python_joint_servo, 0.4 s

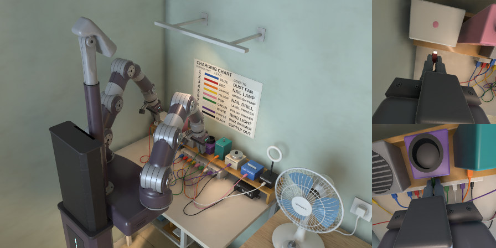R joints -23 42 10 84 -13 28 34, 550 -6 99, 28 0 -96, 0 -100 0, 9. L joints 17 39 -11 109 6 24 -23, 526 319 159, 31 4 -95, -1 -100 -5, 11. Torso joints 661. Base. Camera -642 -956 1154, 64 57 -51, 69 -73 4
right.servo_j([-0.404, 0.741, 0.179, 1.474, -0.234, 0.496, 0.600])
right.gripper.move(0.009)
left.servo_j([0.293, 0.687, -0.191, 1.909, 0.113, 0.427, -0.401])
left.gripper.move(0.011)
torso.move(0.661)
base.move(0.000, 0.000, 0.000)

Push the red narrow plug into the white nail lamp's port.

right.servo_j([-0.400, 0.758, 0.172, 1.452, -0.232, 0.503, 0.593])
right.gripper.move(0.000)
left.servo_j([0.292, 0.690, -0.192, 1.905, 0.111, 0.430, -0.398])
left.gripper.move(0.000)
